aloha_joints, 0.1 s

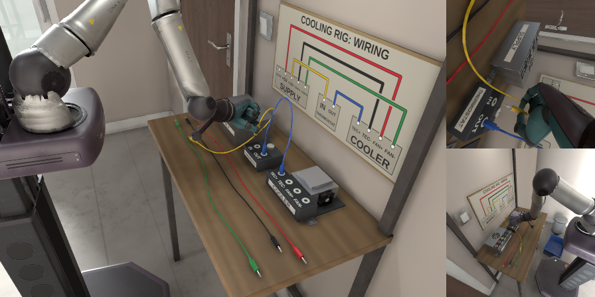R joints -35 61 -34 115 -21 -62 -38, 602 79 110, 80 -28 -53, 29 95 -7, 0, tips 16 35 106, 19 56 108, 7 45 63, -10 43 56, -22 41 51. Torso joints 817. Base. Camera 269 -743 660, 20 79 -58, 97 -25 0
[-0.605, 1.064, -0.597, 2.015, -0.369, -1.079, -0.663, 0.00, 0.016, 0.035, 0.106, 0.019, 0.056, 0.108, 0.007, 0.045, 0.063, -0.010, 0.043, 0.056, -0.022, 0.041, 0.051, 0.817, 0.000, 0.000, 0.000]

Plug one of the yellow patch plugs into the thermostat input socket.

[-0.592, 1.133, -0.553, 1.981, -0.220, -1.121, -0.680, 0.00, 0.019, 0.051, 0.097, 0.023, 0.039, 0.098, 0.007, 0.044, 0.063, -0.010, 0.043, 0.056, -0.021, 0.041, 0.052, 0.817, 0.000, 0.000, 0.000]
